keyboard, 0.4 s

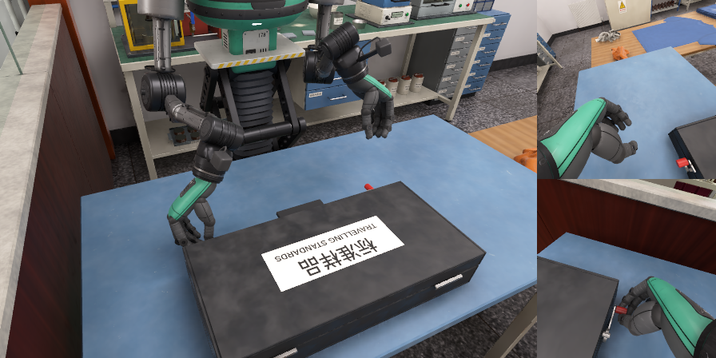R -123 509 444, 28 91 -32, -94 18 -30, 2, tips 15 37 124, 23 57 126, 5 51 124, -13 49 121, -27 51 109. L 253 402 703, 3 90 -44, -85 -20 -48, 28, tips 15 -25 125, 21 -68 126, 4 -68 125, -13 -69 121, -27 -71 109. Base. Camera 546, 0 61 79, 100 -1 0

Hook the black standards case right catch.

R> d3 r9 k2 j4 x2 L> x1
